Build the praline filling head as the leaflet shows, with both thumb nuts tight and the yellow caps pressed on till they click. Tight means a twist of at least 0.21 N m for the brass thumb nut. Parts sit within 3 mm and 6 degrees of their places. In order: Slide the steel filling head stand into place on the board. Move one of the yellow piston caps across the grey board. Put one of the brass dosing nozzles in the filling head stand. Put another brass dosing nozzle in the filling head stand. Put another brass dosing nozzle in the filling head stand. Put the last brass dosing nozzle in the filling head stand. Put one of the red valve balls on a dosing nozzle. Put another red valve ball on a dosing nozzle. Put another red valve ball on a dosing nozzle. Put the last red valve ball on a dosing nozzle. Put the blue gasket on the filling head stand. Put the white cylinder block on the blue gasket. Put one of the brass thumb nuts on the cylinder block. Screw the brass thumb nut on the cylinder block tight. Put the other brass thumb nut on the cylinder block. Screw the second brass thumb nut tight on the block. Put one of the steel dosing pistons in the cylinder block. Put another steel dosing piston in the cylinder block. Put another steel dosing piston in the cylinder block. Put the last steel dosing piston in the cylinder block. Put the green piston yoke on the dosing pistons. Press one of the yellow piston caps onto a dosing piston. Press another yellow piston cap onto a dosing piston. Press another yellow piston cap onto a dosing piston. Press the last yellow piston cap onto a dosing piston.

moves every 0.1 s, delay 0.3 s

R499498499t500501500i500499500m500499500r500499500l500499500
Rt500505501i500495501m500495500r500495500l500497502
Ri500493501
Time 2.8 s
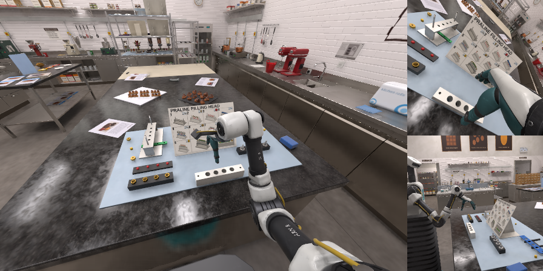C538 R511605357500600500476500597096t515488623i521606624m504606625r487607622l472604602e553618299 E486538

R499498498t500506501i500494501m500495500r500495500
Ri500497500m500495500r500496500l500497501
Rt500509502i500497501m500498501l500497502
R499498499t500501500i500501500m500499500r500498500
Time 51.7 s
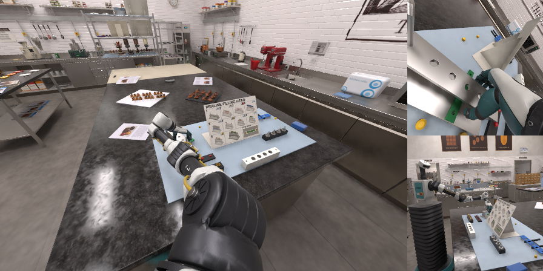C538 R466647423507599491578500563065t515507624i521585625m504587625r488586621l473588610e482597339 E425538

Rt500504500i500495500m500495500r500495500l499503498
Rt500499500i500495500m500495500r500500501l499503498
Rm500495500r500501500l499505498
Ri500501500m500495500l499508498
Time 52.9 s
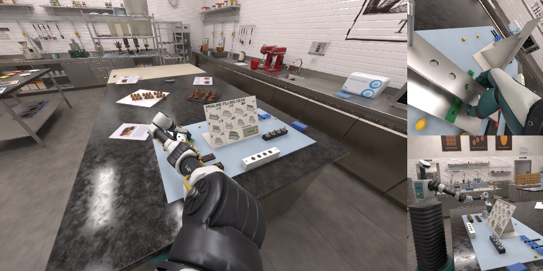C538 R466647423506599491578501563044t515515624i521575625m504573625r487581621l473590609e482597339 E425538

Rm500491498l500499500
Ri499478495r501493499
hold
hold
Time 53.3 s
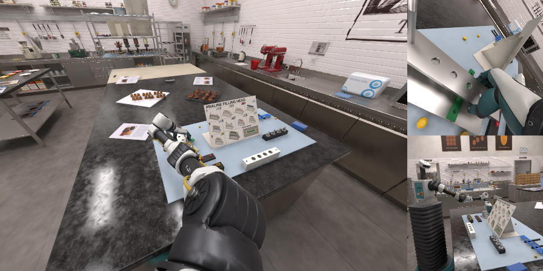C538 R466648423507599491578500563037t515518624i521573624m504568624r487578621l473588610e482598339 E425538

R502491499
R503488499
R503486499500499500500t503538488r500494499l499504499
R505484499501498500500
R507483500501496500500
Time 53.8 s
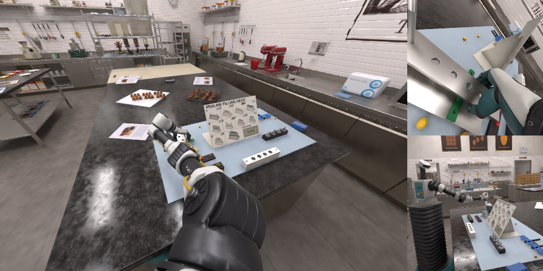C538 R466648423507599491578500563038t515518624i521573624m504568624r488577621l473585610e483598338 E425538

R508483501501495500500
R510483502501495500500
R512483503501496500500
R513483505502496499500t500540487i500479495r500495499
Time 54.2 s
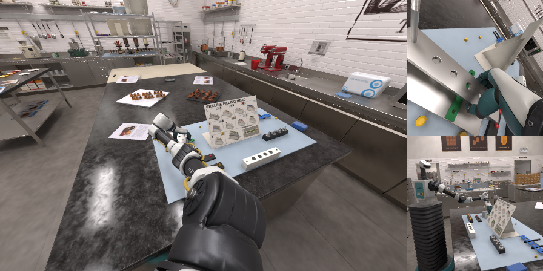C538 R467647422507599491574501567038t518517624i521573624m504567624r488576621l472588610e488600338 E425538

R514483505502496499500
R515483506502496499500
R516483507502497500500r500495499
R516483507502497499500
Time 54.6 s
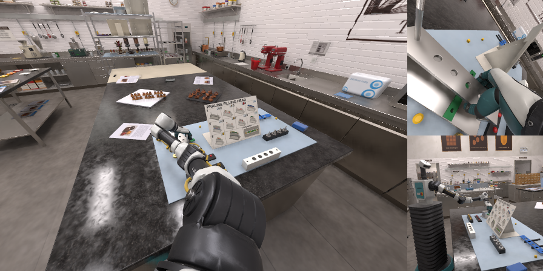C538 R469647423507599491570501571038t522515624i521572624m504566624r488574621l472588610e493601339 E425538

R515483506502497499500
R514483506502497499500
R513483505
R511483504
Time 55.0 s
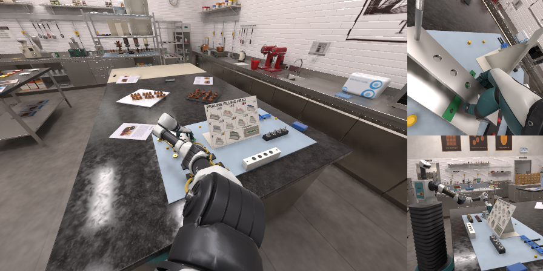C538 R471647424507599492567501574038t522515624i521571624m504565624r487573621l472588610e497601340 E425538

R510483503502500499500
R509483503
hold
hold
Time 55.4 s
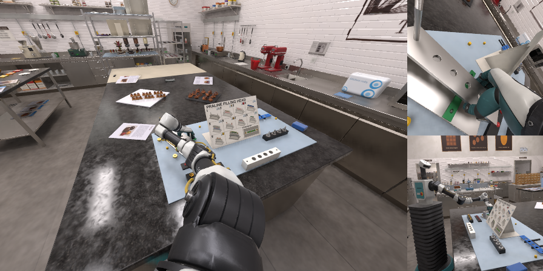C538 R472647424507599492565501576038t522515624i521571624m504565624r487573621l472588610e500601340 E425538

R505487501501501500500t498522496i499490498m500498499r500497500
R504490500t501500500i500499500m500499500r500499500
R502494498501500500500t500498500i500502500m500502500r500502500l500502499
R501498497500500500500t500497500i500504500m500504500r500504500l500504499
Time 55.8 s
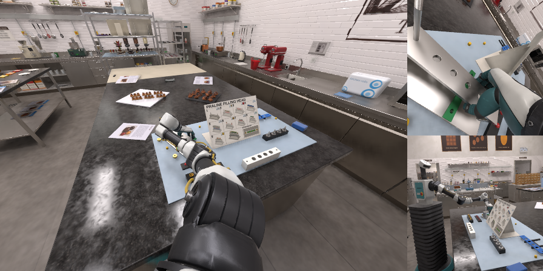C538 R472647424507599492565501576038t522515624i521571624m504565624r487573621l472588610e500601340 E425538

Rt498494500i500511500m500515500r500511500l500508497
Rt495482499i500525500m500526500r500518501l500513495
R500498498t494483499i500520500m500524500r500518500
R500498498t495493500i500511500m500515500l499508496
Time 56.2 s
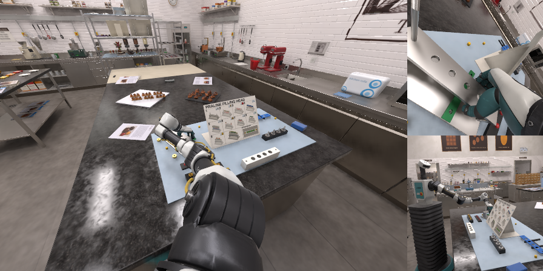C538 R472647425507599492565502576051t522508624i521577625m504572625r487579622l473591609e496601341 E425538

R500497498t497502500i500501500l499504498
R500496498l499500500
Rl500496502
R501495498l500496502
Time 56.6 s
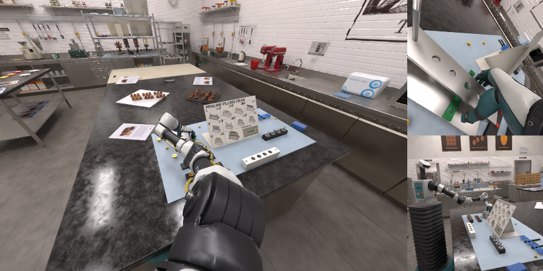C538 R472647425507599492565502576087t516494624i521597625m504596625r487596622l472601604e496600341 E425538

R501492498
R501487498
R501481498
R501476498
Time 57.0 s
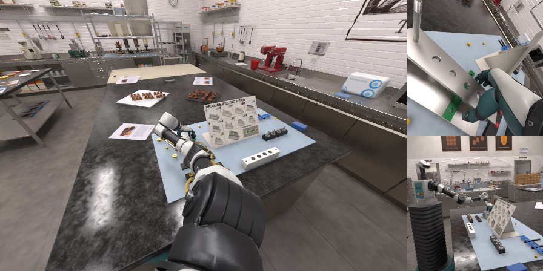C538 R472646425507599491565502576084t515497624i521596625m504597625r487596622l472598606e496600341 E425538

R501476498
R501479498
R501486498
hold
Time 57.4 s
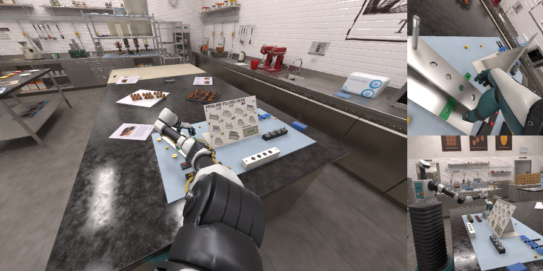C538 R471638425507599492565502576084t515497624i521596625m504597625r487596622l472598606e498598343 E425538

R500498498
hold
hold
Rt505503501i500503500
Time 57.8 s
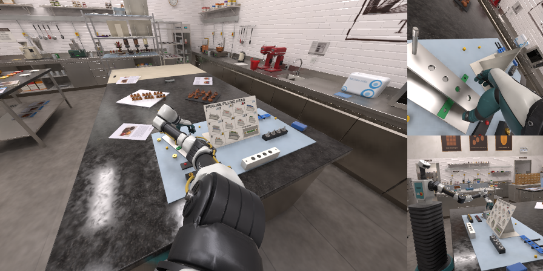C538 R472635425507599492565502576084t515497624i521596625m504597625r487596622l472598606e499597344 E425538

Rt531520501i501512497m500510500r500504499
Rt553547489i503530487m500525498r499512498l498505497
Rt550571469i505539476m500543487r497531490l494512493
Rt517579455i504528480m501539482r496539481l491518487
Rt486562461i502514488r496531480l491516486
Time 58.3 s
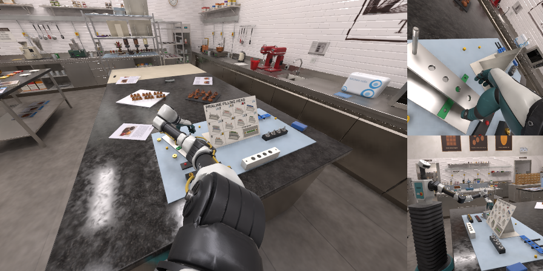C538 R471635425507599491565502576081t536508626i522605623m504603625r487599621l472598606e499597344 E425538

Rt484531479i501508492m500510491l494513487
Rt492508496i501503497m500503497
Rt495497506i501494506m500481512r500492507l499502498
Rt492489514i502485514m500425516r503446522l502478515
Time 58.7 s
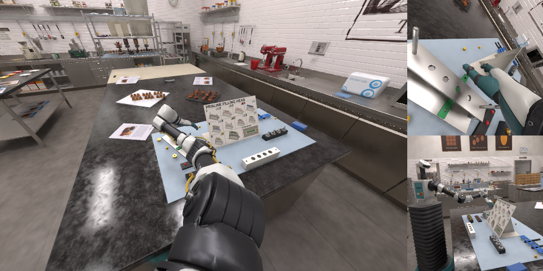C538 R471635425507599491565502576032t566597578i526640601m505647608r483641602l462617591e499597344 E425538

Rt483484515i502474519m501397479r507403497l511434512
Rt475483512m501422443r507412454l516419478
Rt481491504m501469446r508455442l512445453
Rt490495502i500492504r502492466l508483462
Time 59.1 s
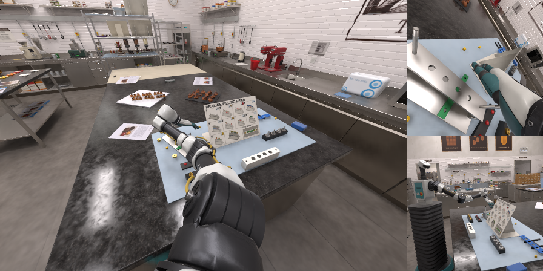C538 R471635425507599491565502576005t555593587i528631609m504594625r483606619l462607598e499597344 E425538

Rt498497499m500500493r499500491
Rt500497500r500501495l501501495
R500493498l500501496
R498485497500499500500r500500497l500501497
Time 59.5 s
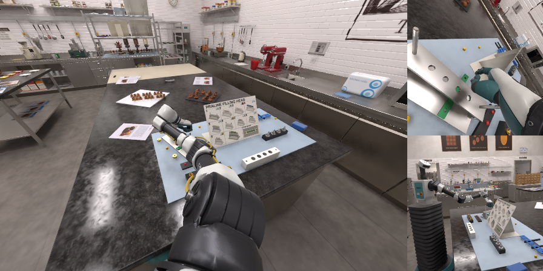C538 R472635425507599491565502576000t533581595i529612620m505540565r491537563l477536559e499597344 E425538

R490478494501498500500
R478475489501496501500
R466478483502493501500
R457484479502491502500
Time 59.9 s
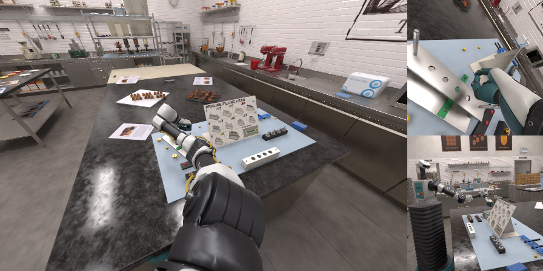C538 R471632425507599491565502576000t533578595i529610622m505540564r490538559l478538555e498596344 E425538

R452492477502491502500
R450496478501491502500
R449498478501490502500
R450498478502490502500
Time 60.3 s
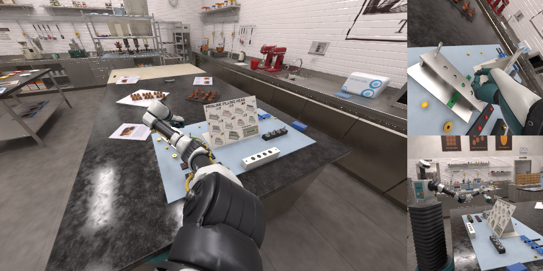C538 R457625419506600495557501582000t533578595i529610622m505540564r490537559l478538555e490599341 E425538

R452499478502491502500
R452499477502491503500
R455498479502491503500
R459499481501491502500
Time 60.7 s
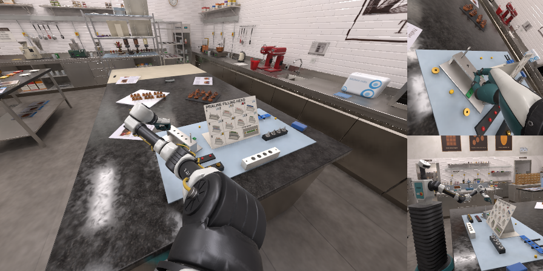C538 R436625411504600498545500589000t533578595i529610622m505540564r490537559l478538555e475601333 E425538

R468502485501493502500
R478507489
R488508493501498501500
hold
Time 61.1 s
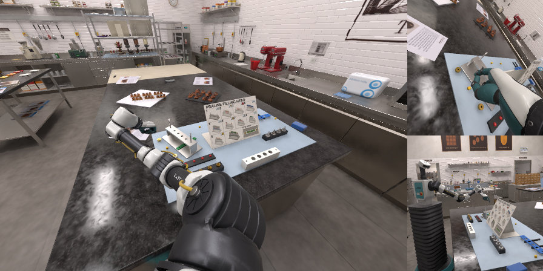C538 R418625404501600499534500594000t533578595i529610622m505540564r490537559l478538555e465601327 E425538

hold
hold
R501498498
hold
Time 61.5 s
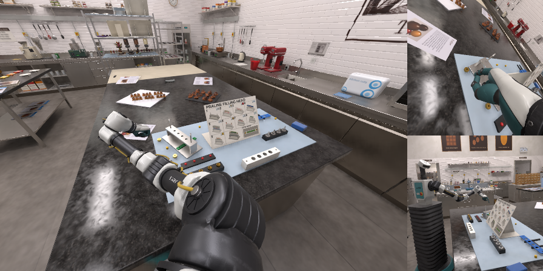C538 R414628402500600500532500595000t533578595i529610622m505540564r490537559l478538555e463602325 E425538

B498498501
B493494502
B487490504
B481486505
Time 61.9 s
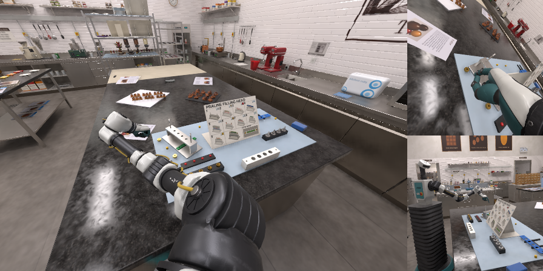C538 R414628402500600500532499595000t533578595i529610622m505540564r490537559l478538555e464602325 E425538

B477482506
B472478507
B469475509
B466472510
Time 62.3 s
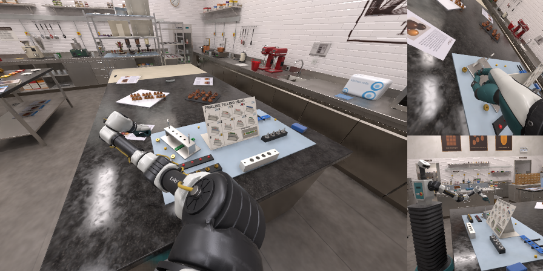C538 R415628402500600500532499595000t533578595i529610622m505540564r490537559l478538555e464602325 E425538

B464471510
B463470510
B462470511
B462470511
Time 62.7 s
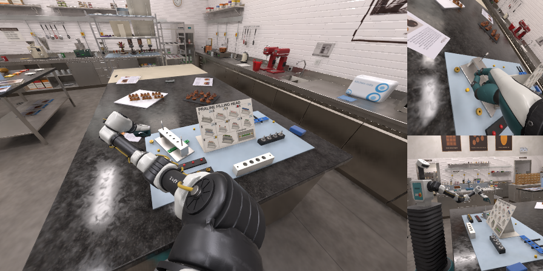C538 R414628402500600500532500595000t533578595i529610622m505540564r490537559l478538555e464602325 E425538

B463471510
B466472509
B469474509
B472477508
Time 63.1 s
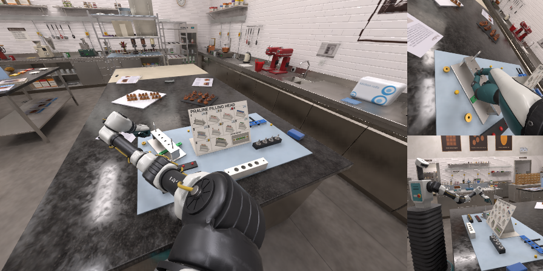C538 R413628402500600500532500595000t533578595i529610622m505540564r490537559l478538555e463602325 E425538

B476482507
B481485506
B486489504
B492493502
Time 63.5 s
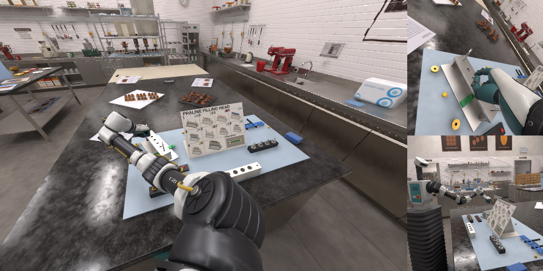C538 R413628401500600500532500595000t533578595i529610622m505540564r490537559l478538555e462602324 E425538

hold
hold
hold
hold
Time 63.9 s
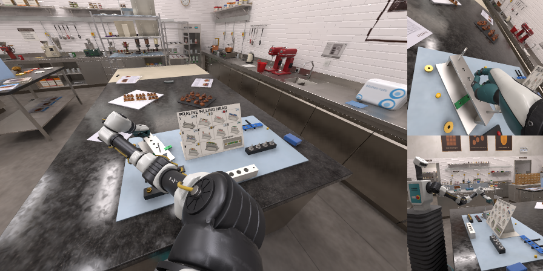C538 R413628401500600500532500595000t533578595i529610622m505540564r490537559l478538555e462602324 E425538

hold
hold
R504489499
R507480500500502501500
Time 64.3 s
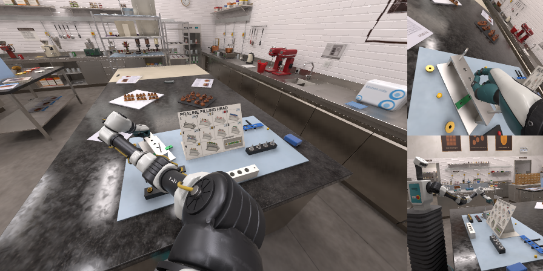C538 R414628402500600500532499595000t533578595i529610622m505540564r490537559l478538555e464602325 E425538

R520476504501506504500
R535481508501510506500
R549492510502513507500
R555503508503514507500
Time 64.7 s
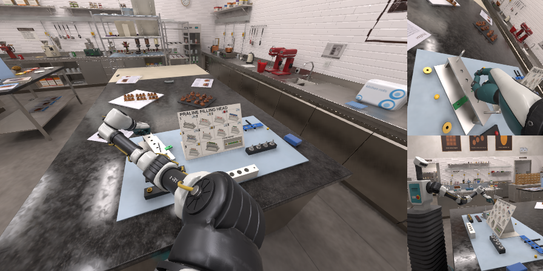C538 R417622402498600501535500594000t533578595i529610622m505540564r490537559l478538555e465601327 E425538

R556515501504513506500
R552522494504511504500
R546531486502509502500
R539536481500508501500
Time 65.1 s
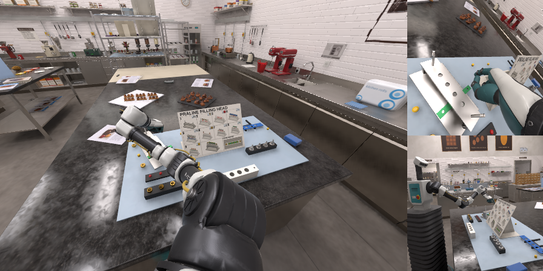C538 R436623406489599507551500586000t533578595i529610622m505540564r490537559l478538555e489606335 E425538

R530540481499506500500
R524541485499505500500
R516538490499503500500
R511532494499502500500
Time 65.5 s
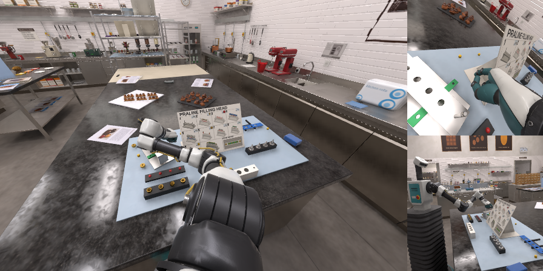C538 R451635401488599510560499580000t533578595i529610622m505540564r490537559l478538555e509606338 E425538

R505523497499502499500
R503516498
R500508499
hold
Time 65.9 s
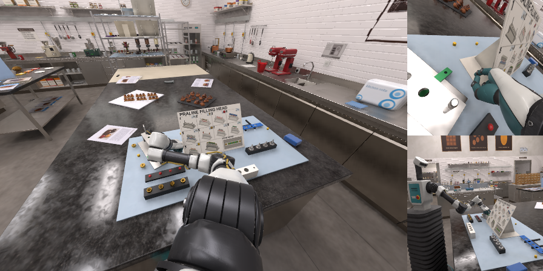C538 R458651397489599509563500577000t533578595i529610622m505540564r490537559l478538555e519609335 E425538

hold
hold
hold
hold
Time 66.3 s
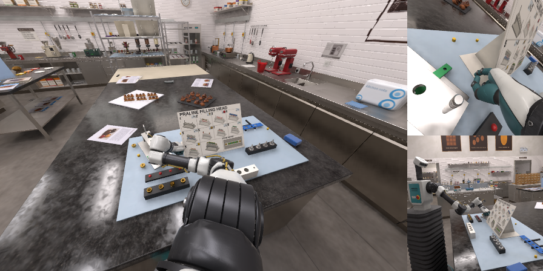C538 R458654397489599509564500577000t533578595i529610622m505540564r490537559l478538555e518611334 E425538

R499498499
R499498500
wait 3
R499506498
R498514497
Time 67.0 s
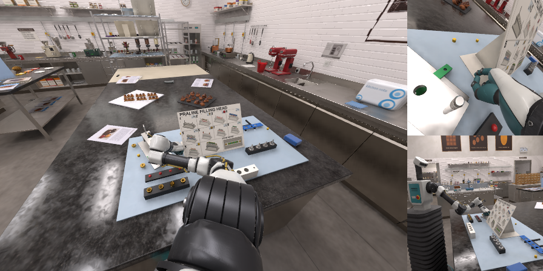C538 R458654398489599509564500577000t533578595i529610622m505540564r490537559l478538555e518611334 E425538

R498517497
R499513498500499500500
R499508499
R500504499
R502501500
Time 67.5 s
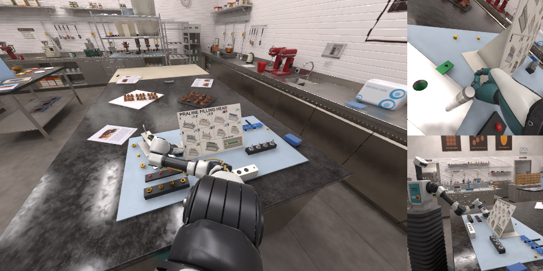C538 R457659397489599509564500577000t533578595i529610622m505540564r490537559l478538555e516615331 E425538

R505499501
R507498502
R509498502
R511498502
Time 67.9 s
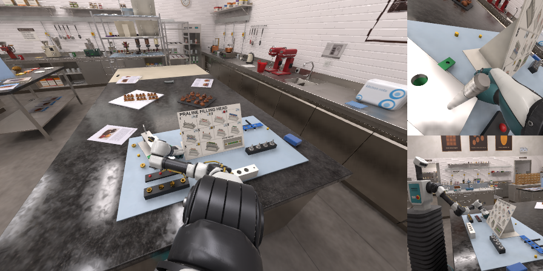C538 R458662397489599509563500578000t533578595i529610622m505540564r490537559l478538555e516615330 E425538

R513499503
R513499503i499502499
R512499503i499503499
R510498503
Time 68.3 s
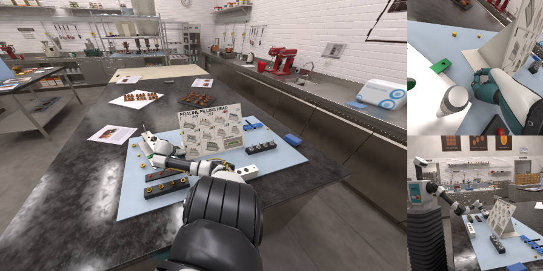C538 R461661399489599509563500578000t533578595i530608622m505540564r490537559l478538555e521611333 E425538

R508498502i499503499
R506498501i499502499
R504497500i499502499
R499493498
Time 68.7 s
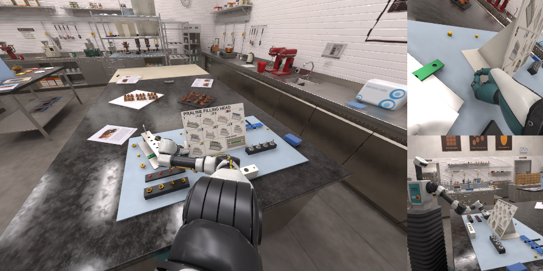C538 R466662400489599509563500578000t533578595i529609622m505540564r490537559l478538555e526607335 E425538

R492487496
R484476494
R480469492i500499500
R485476494
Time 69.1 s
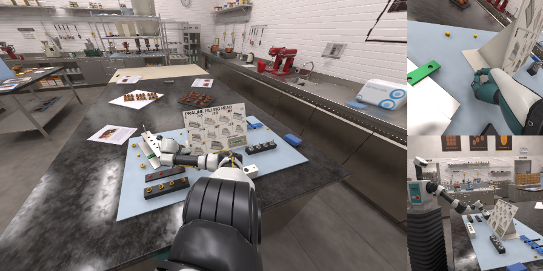C538 R466660400489599509563500578000t533578595i528611621m505540564r490537559l478538555e526605336 E425538

R493490497
Ri501500500
hold
hold
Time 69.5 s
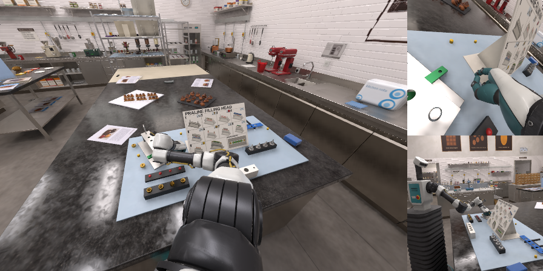C538 R460651398489599509563500578000t533578595i528610621m505540564r490537559l478538555e522606337 E425538

Rt500498502i499500501
Rt499485515i496499501m500501502
Rt493453530i491497502m500502505r500500501l501500501
Rt486427527i491496502m501502507r500501503l501500502
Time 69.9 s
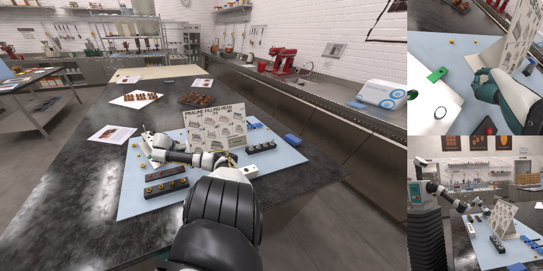C538 R460651398489599509563500578000t533578595i529610621m505540564r490537559l478538555e522606337 E425538

Rt486434514i492496502m501501506r500502506l501501504
Rt489454499i495498501m500502505
Rt494478496l500501503
hold
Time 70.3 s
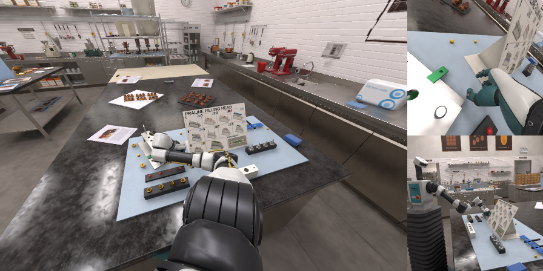C538 R460651398489599509563500578039t524520627i519607623m506542570r490538561l479538556e522606337 E425538

Rr500501501
R498494497499500501500t499511501i499489502
R495486493498499501500t500511501i500489501
R490474492498496501500t500513500i500488500
